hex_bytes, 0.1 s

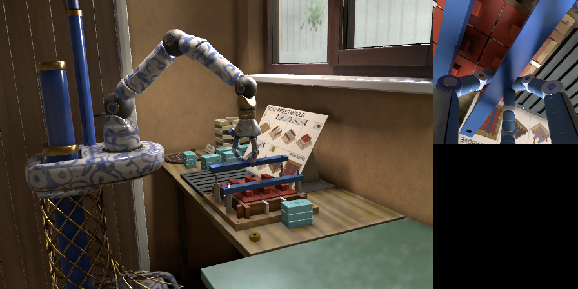R 96 338 1249, 1 100 -3, -37 3 93, 20, tips 0 -26 146, 8 11 142, -8 11 141. Base. Camera 468, -1 21 98, 100 4 0

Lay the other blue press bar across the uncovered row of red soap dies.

8077FF82B800800800F59800800800800800800800800800800800800
